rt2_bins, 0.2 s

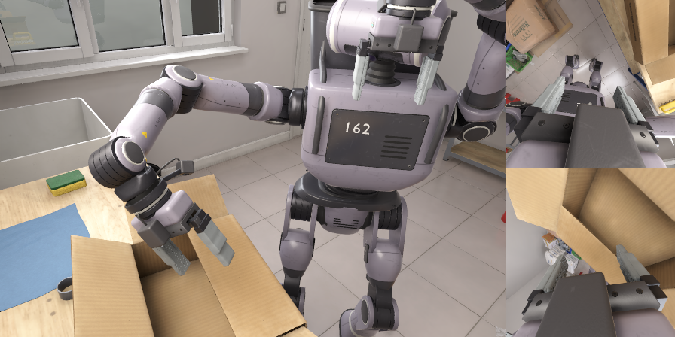R 542 -328 174, 3 57 -82, -19 -80 -56, 94. L 338 -44 412, 0 0 -100, 0 -100 0, 94. Camera 923 -197 592, -85 -11 -52, -14 99 2

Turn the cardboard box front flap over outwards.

0 123 135 107 128 128 128 0 128 128 128 128 128 128 0
